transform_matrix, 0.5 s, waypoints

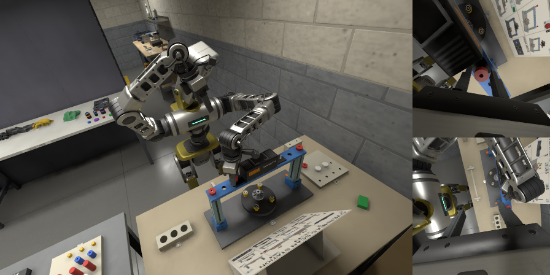R 312 -20 1348, 0 26 -97, 100 2 0, 74. L 451 -1 1058, 0 0 -100, 71 -70 0, 41. Base. Camera 907 -229 1685, -75 24 -61, 41 90 -16
right matrix: -0.017 1.000 -0.004 0.312 0.966 0.018 0.258 -0.020 0.258 0.001 -0.966 1.348; gripper: 0.074
left matrix: 0.701 0.713 -0.001 0.451 0.713 -0.701 0.004 -0.001 0.002 -0.004 -1.000 1.058; gripper: 0.041
base: 0.000 0.000 0.000

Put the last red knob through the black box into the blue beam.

right matrix: -0.018 1.000 -0.004 0.312 0.966 0.018 0.258 -0.020 0.258 0.001 -0.966 1.348
left matrix: 0.657 0.754 -0.001 0.450 0.754 -0.657 0.004 0.015 0.003 -0.003 -1.000 1.125
